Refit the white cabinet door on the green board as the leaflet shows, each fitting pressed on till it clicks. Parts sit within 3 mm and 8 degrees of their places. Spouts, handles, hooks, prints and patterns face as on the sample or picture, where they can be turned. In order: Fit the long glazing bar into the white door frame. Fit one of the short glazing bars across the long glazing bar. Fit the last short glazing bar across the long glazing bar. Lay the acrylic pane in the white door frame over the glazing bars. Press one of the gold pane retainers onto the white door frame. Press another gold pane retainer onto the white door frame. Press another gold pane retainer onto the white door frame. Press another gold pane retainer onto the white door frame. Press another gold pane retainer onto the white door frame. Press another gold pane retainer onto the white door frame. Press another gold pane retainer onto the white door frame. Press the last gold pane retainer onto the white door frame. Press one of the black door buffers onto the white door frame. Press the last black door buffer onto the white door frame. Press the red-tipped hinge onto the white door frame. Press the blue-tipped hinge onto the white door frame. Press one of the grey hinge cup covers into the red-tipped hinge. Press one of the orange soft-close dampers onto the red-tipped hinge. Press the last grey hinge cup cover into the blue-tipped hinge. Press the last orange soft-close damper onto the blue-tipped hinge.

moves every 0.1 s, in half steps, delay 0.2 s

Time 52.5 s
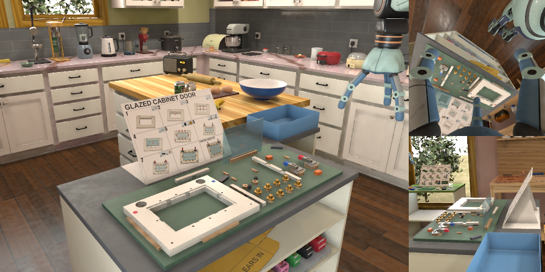C520 R611558463499600499429499430142t500418647i571541647m429541647e608487378

hold
B504498499
B514492496
B528484492
B540477489
B547473487
B547473487
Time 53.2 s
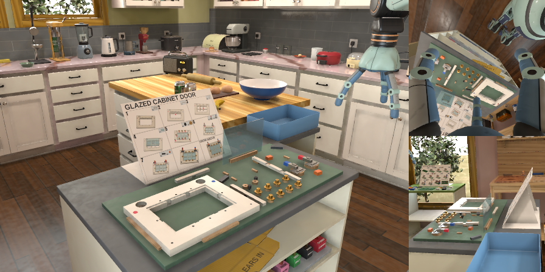C520 R610557474499600500427499432142t500418647i571541647m429541647e604487389

B544475488
B536480490
B523487494
B509495497
hold
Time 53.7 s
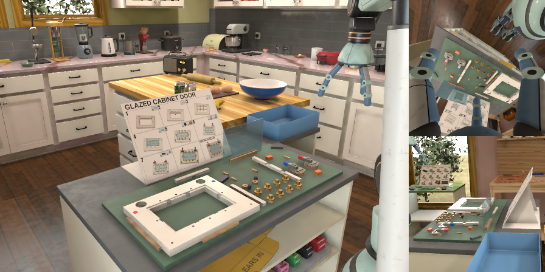C520 R607558500499600499424499434142t500418647i571541647m429541647e599487413

hold
hold
hold
hold
hold
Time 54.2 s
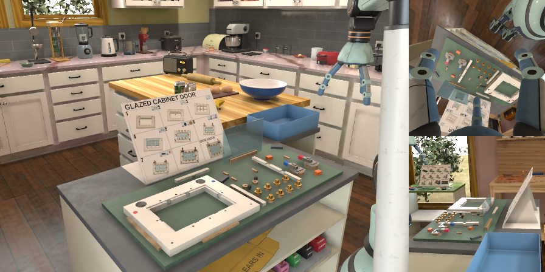C520 R608558498499600499424499435142t500418647i571541647m429541647e599487413

hold
hold
hold
R493514506t500512500i490494500m510494500
R485528512
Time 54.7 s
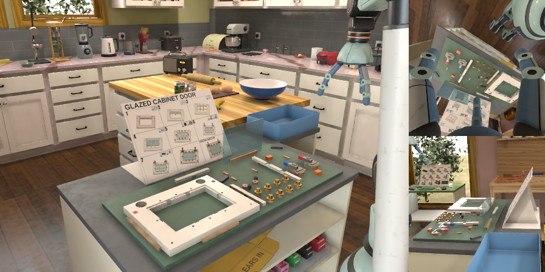C520 R608558498499600499424499435142t500418647i571541647m429541647e599487413

R478538518t500511499i491495499m509495499
R475544521t500507499i491495499m509495499
R475546521t500506500i490495500m510495500
R475546521501500502500t500505500i489494500m510494500
R475546523t500506500i489494500m511494500
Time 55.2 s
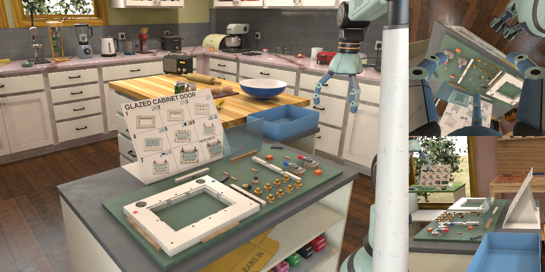C520 R602568503500600499424499435113t500434646i555532646m445532647e599487419

R475546523502500501500t500507500i490494500m510494500
R475546521t500508500i490494500m510494500
R475546521t500508500i490494500m510494500
R475546521t500509500i490494500m510494500
R475546521t500509500i490494500m510494500
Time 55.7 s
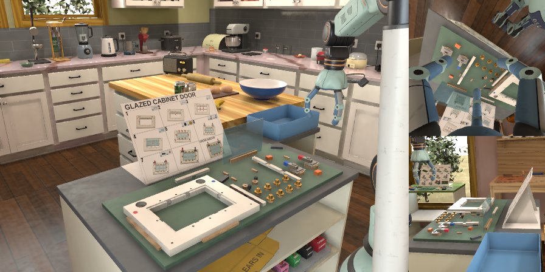C520 R595580509499600500424499435082t500445647i540523647m460523647e599489428

R475546521501500502500t500510500i490494500m510494500
R475546523t500512500i490494500m510494500
R475546523502500501500t500512500i496497500m505497500
R475546521t500512500i496497500m505497500
R475546521i499500500m501500500
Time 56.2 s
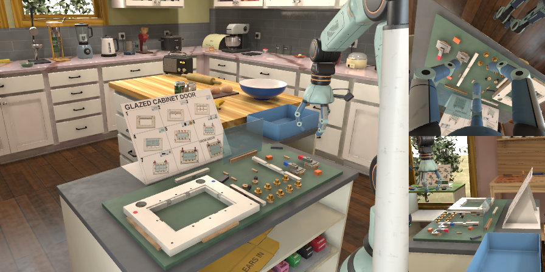C520 R589593515498600500424499435050t500461647i526515647m474515647e597492438

R475546521t500505499i490494497m510494497
R475546521t500504500i499499500m501499500
R475546521t500507498i492495497m508495497
R475546521501500502500t500514495i485492493m515492493
R475546521t500500501i503502501m497502501
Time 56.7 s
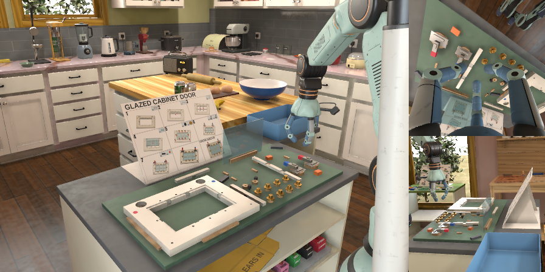C520 R582605521498600500424499435035t500472646i521512646m479512646e594496449

R475546521502500501500t500496502
R473544522
R473542524
R472542526
R470540527501500502500
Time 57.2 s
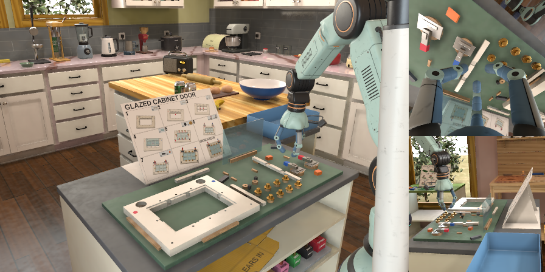C520 R575618527498600501424499435038t500473646i523513646m477513646e590503459

R468538527
R466536528
R468534527
R473530524
R478524518
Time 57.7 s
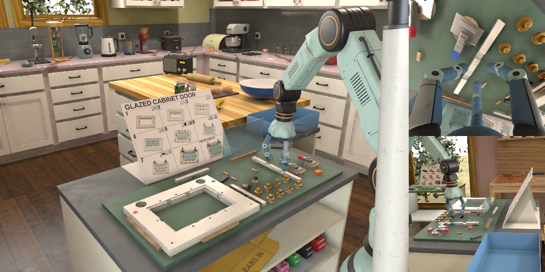C520 R566628535497600501424498435039t500472646i524514646m477514646e585512469

R486514510502502501500
hold
hold
hold
R504502501
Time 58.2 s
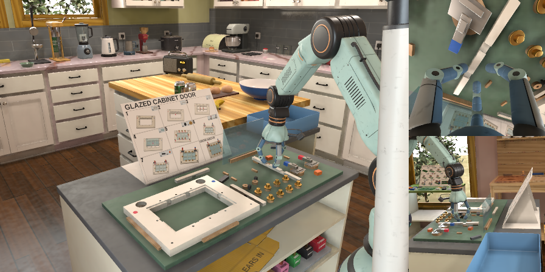C520 R563631537497600502424499436039t500472646i524514646m477514646e583515471

R509508502
R506512500
R502516499
R500516500
R500516500t500505500i495497500m505497500
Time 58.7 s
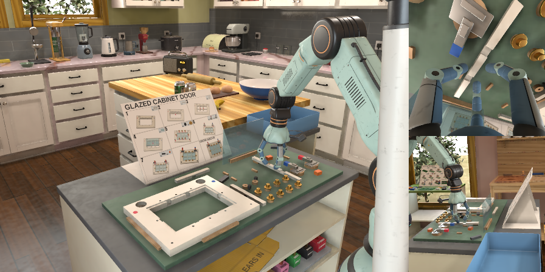C520 R564633537496600502424498436039t500472646i524514646m477514646e584515472

R500510500t500503500i499499500m501499500
R500504500t500504499i494497498m506497498
Rt500504500i496498500m504498500
hold
Rt500503501i498499501m502498501
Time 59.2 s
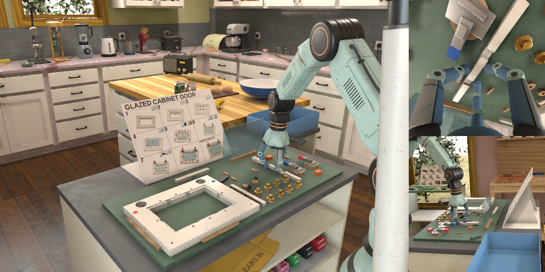C520 R564636537496600502424499436028t500477646i519511646m481511646e583517473

Rt500504500i496498500m504498500
Rt500501499i498499499m502499499
Rt500504498i495497497m505497497
Rt500505498i494496497m506496497
Ri496497498m504496498
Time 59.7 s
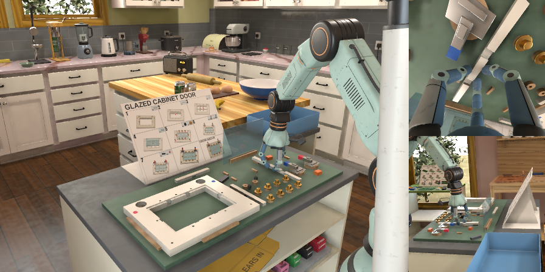C520 R564636537496600502424499436021t500480646i515509646m485509646e583517473

Rt500505498i498497499m502497499
Ri497497499m503497499
hold
hold
R500484500
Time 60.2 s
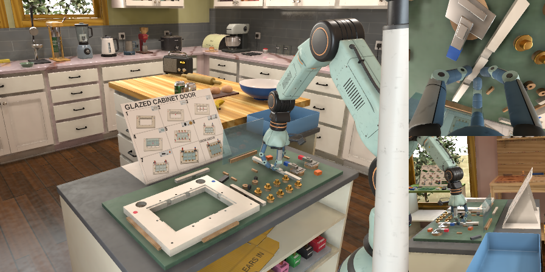C520 R564636537496600502424499436016t500481646i512509645m489508645e583517473

R500468500
R497454497498508499500t500504499
R491450490498518499500
R470460473500526500500
R450478453498532501500t500504499i498497499m502497499
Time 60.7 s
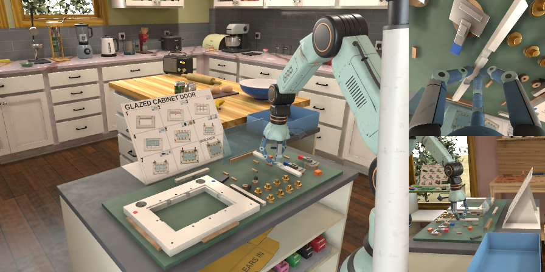C520 R563627536497600501420498441013t500483646i511508644m490508645e584512469

R439488442498538501500
R436492440498538501500
R436498440498538501500
R436500440498538501500
R436500440498538501500
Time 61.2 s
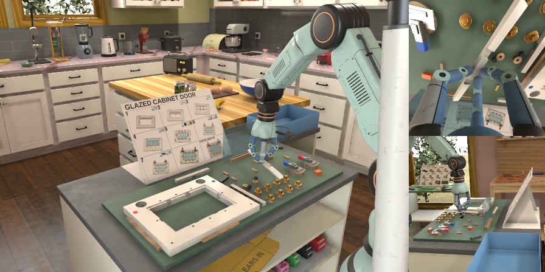C520 R548623522498600501404498471013t500483646i510508645m490508645e579507460

R436498439498538501500
R438500438496538501500
R438500438496538501500
R436500440498538501500
R436500439498538501500
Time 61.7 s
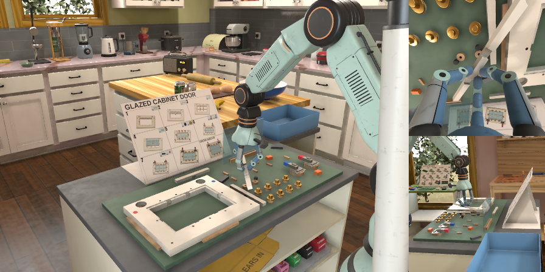C520 R531623505499600500400499506013t500483646i510508645m490508645e572505453

R436500440498538501500
R436500439498538501500
R438500438498538501500
R438502438496538501500
R436506440496538501500
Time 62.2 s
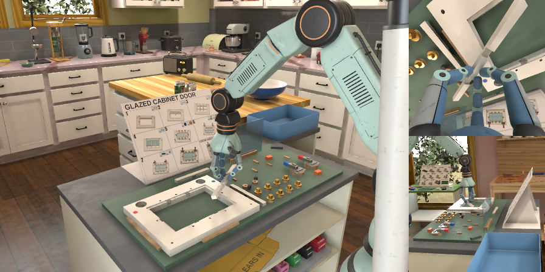C520 R514623489500600500408500540013t500483646i510508645m490508645e565505447

R437512442498538501500
R441518443498538501500
R444524445498536501500
R455524456498530501500
R469518471498520501500
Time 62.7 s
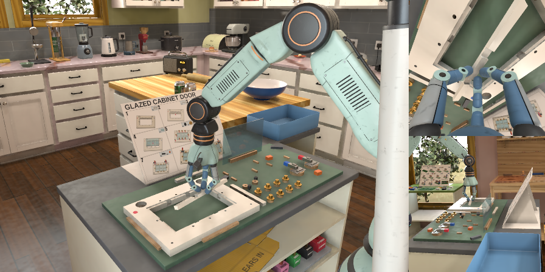C520 R498627473500600498428501569013t500483646i510508645m490508645e556509442

R486508485500510500500
hold
R500500500
R500500500499500502500
hold
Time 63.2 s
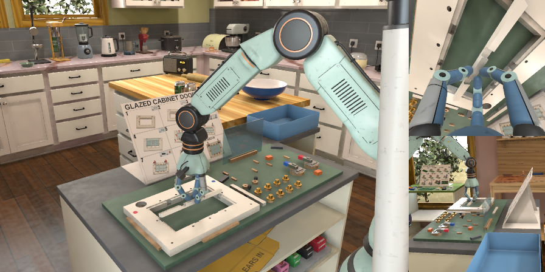C520 R493629469500600498435501576013t500483646i510508645m490508645e553511441

R500500500500500500500
hold
hold
R502500499510500508500
R504500499521500517500
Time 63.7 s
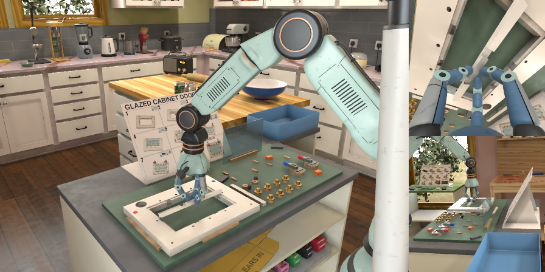C520 R493629469500600498435501576013t500483646i510508645m490508645e553511442

R503500497526500520500
R503502497524500519500
R501502498521500515500
R501502498516500514500
R501502498514502513500
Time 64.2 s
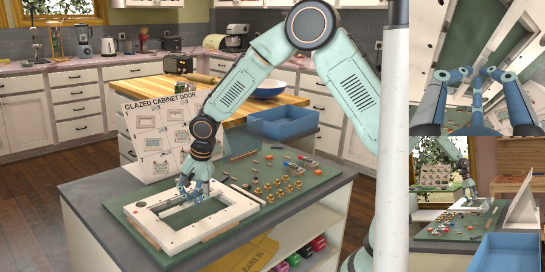C520 R494630470484597519437476574013t500483646i510508645m490508645e558506436

R501504498510500508500
R497504497505500505500
R497508497
R499508498
R499506498
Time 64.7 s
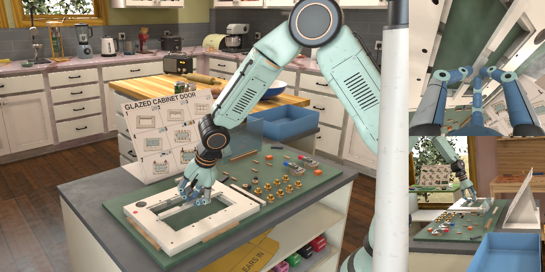C520 R493631469478594526439466572013t500483646i510508645m490508645e558505435

R501506498
R501508498
R503510497
R503512497
R502516499
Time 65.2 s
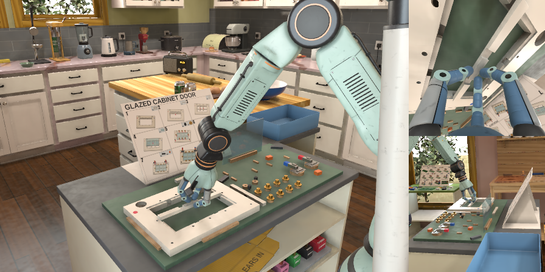C520 R494632469477594527440465572013t500484646i510509645m490509645e558505435

R501520502t500504499i498495499
R501522502m503495499
hold
R499520502
Rt500503499i499496499m501496499
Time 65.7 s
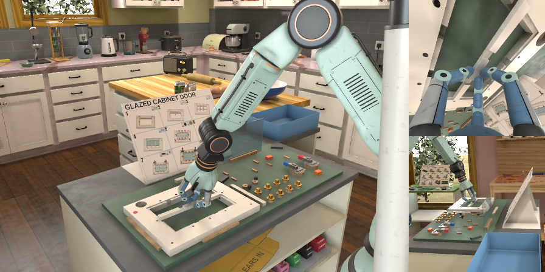C520 R494635469478594526440466572012t500484646i510509645m491509645e556506435

Rt500503499i501498500m499498500
Rt500502499i502498500m498498500
Rt500502499i502499500m497499500
Rt500499499i505500501m495500501
R500500500t500495500i508503502m491503502
Rt500493500i510504501m490504501
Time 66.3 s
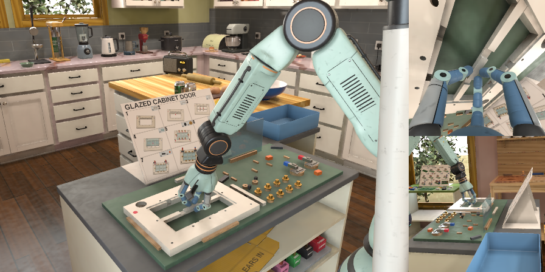C520 R494635469478594526439466572013t500483647i510508645m490508645e556506436

Rt500494500i509504501m491504501
hold
hold
Ri501500500
hold
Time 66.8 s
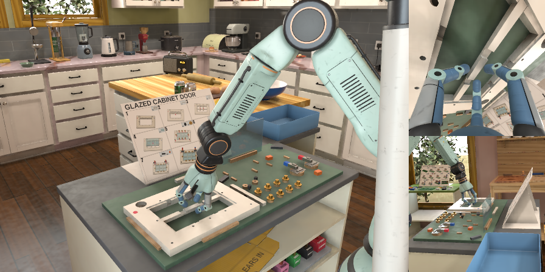C520 R494635469478594526440466572034t500475646i522512647m478512647e556506436

hold
R500498500
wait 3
R500484500
R501466502
R500454516497500497500
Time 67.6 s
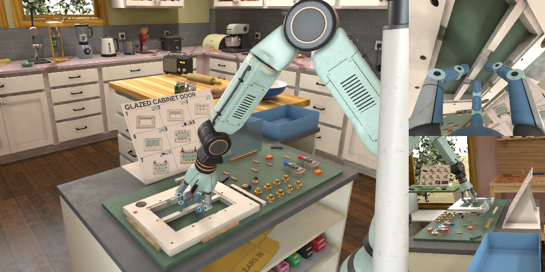C520 R494634469478594526439466572034t500475646i522512647m478513647e557506435

R501452535494500493500t500497500i502502500m498501500
R501464566490500492500
R502482593489500490500
R504492607489500489500
R504496607489500489500
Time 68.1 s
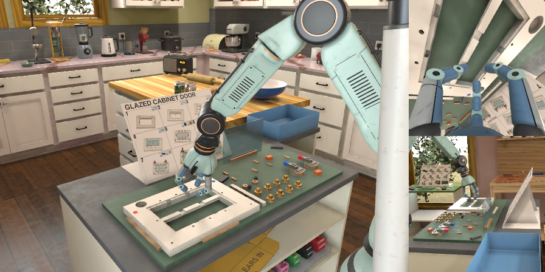C520 R494624479482596521438473574038t500473646i523514647m477513647e561505440

R504500607489500490500
R504502607489500490500
R506508606489500489500
R505518604489500489500
R503530596489500490500
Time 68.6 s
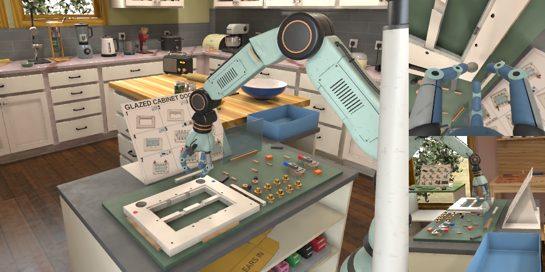C520 R495623508492599509436488576039t500472646i524514647m476514647e556518456

R502538586490500492500
R503532564494500493500
R500520539497500497500
R501510518
hold
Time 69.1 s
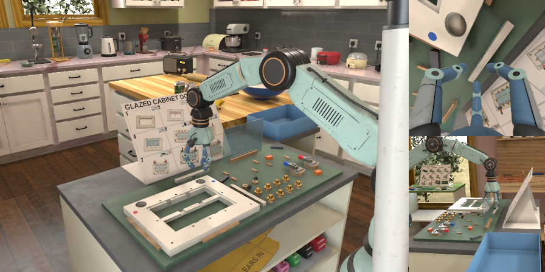C520 R496631529500600499435500576039t500472646i524514647m476514647e551538471

hold
hold
hold
R496508501
R495518503
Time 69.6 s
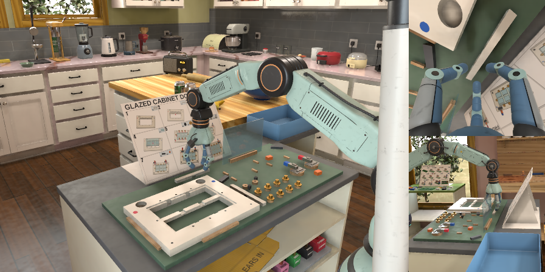C520 R496632530500600499435500576039t500472646i524514647m476514647e551539471

R497524503
R498522501t500505500i495497500m505497500
R500514500t500503500i498499499m502499499
R500508500t500504499i494496498m506497498
Rt500504500i496497500m504498500
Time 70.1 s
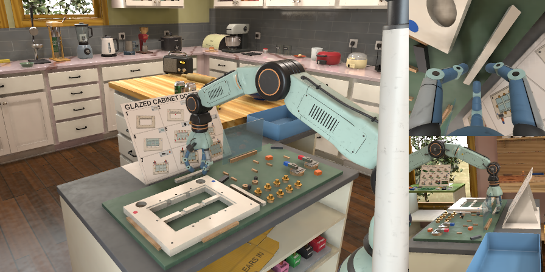C520 R496636531500600499435500576033t500476646i521513646m479512647e550542472

Ri498498501
Rt500503501i498499501m502499501
Rt500504500i496498500m504498500
Rt500504500
Rt500503498i496498498m504498498
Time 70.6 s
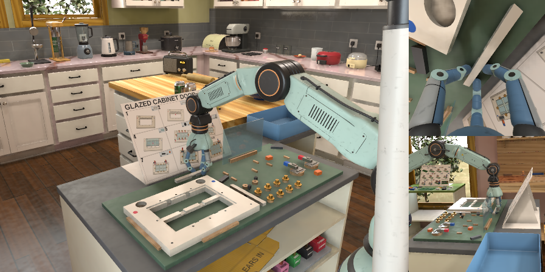C520 R496637531500600499435500576024t500480647i517510647m483510647e550542472

Rt500504498i495496497m505496497
hold
Rt500506498i496496498m504496498
Ri498497499m502496499
hold
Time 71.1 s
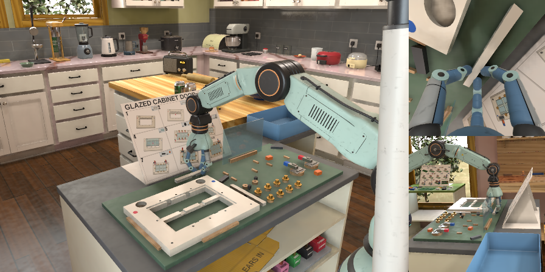C520 R496637531500600499435500576017t500481646i513508645m487509645e550542472

Ri499496499
Ri497497498m504497498
hold
R500496500
R500484500
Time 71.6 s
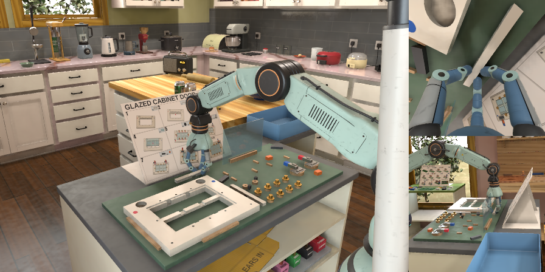C520 R496637531500600499435500576016t500481646i512509645m489509645e550542472

R500468500502502499500m501496499
R499456496502510499500
R499452490500518500500
R499462471498528501500
R499478451498534501500
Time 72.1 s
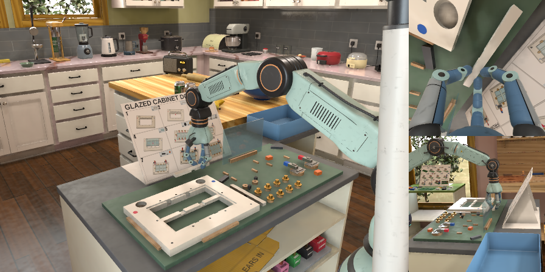C520 R496628530500600500441500581016t500481646i512509644m489509645e551537470

R498488438500536500500
R497492435500538500500
R497494435498538501500
R497496435498536501500
R496498433498536501500
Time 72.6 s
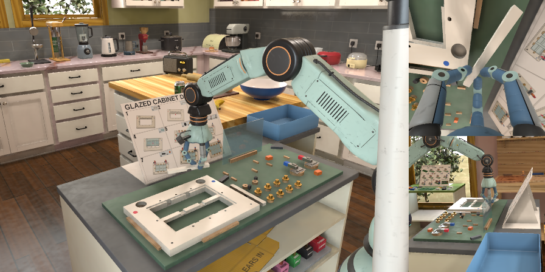C520 R495625514499600500471500596016t500481646i512509644m489509645e553525461

R499500434499538498500
R499500434499538498500
R496500433498536501500
R496498433498536501500
R497500435498538501500
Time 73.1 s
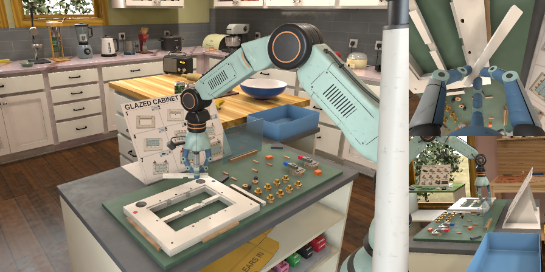C520 R494624496500600500506500600016t500481646i512509644m489509645e554517452

R497500435498538501500
R498500432498538501500
R498500432500536500500
R497502435500536500500
R497506435498538501500
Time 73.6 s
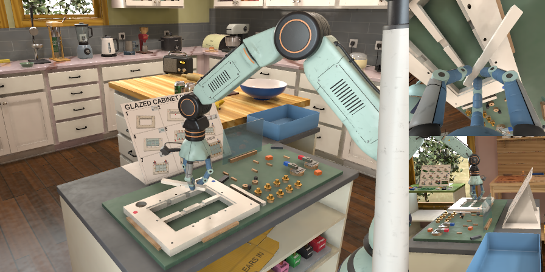C520 R494624478500600499540501592016t500481646i512509644m489509645e555511444

R497510436498538501500
R497514436498536501500
R498518438498536501500
R497516449498530501500
R498512461500524500500
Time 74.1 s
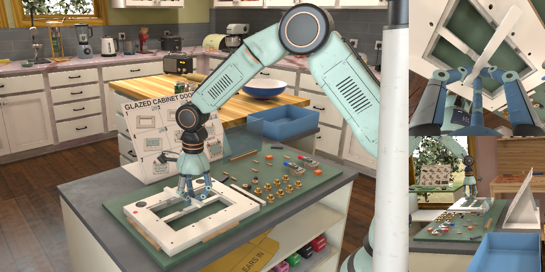C520 R493628461499600499569501572016t500481646i512509644m489509645e554508437

R501508479
R500502492498504501500
hold
hold
R502510501499498504500
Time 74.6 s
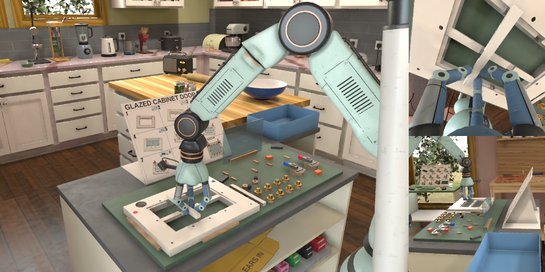C520 R493629455499600499577502564016t500481646i512509644m489509645e554508435

R503518503500498506500
R501516504499500504500
R499510502
R499508502
R496506501
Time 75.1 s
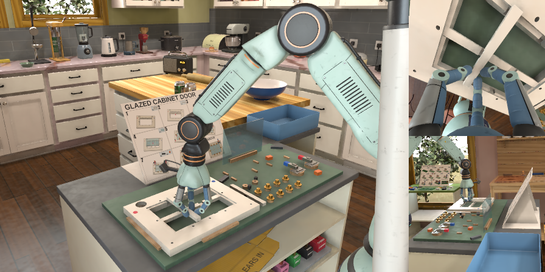C520 R493632456496600498576505565016t500481646i512509644m489509645e553509436

R496506501
R496506499
R498506499i499496500m503497499
R498504499
R500506500
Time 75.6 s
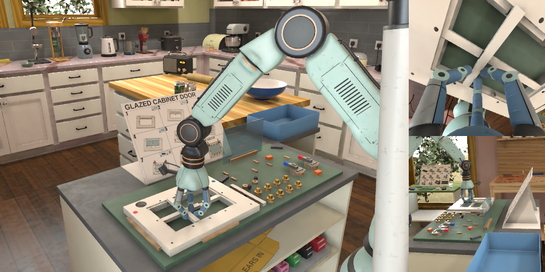C520 R492634456496600498576504565015t500481646i511509644m489509645e552510437

R502508499
R502510499
R500508500
hold
hold
